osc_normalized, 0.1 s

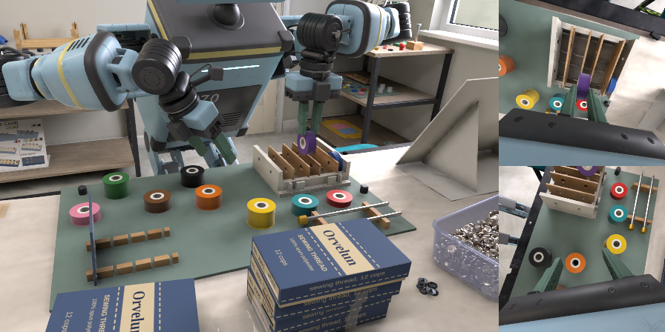R 488 -190 129, -4 50 -86, 95 29 12, 74. L 481 43 139, 0 -3 -100, 16 99 -3, 20. Base. Camera 1150 -496 454, -78 45 -44, 49 87 2

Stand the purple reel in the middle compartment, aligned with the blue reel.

[0.042, -0.018, -0.007, -0.082, -0.028, 0.091, -0.34, -0.002, 0.005, -0.028, 0.008, 0.006, 0.000, 0.75, 0.000, 0.000, 0.000]
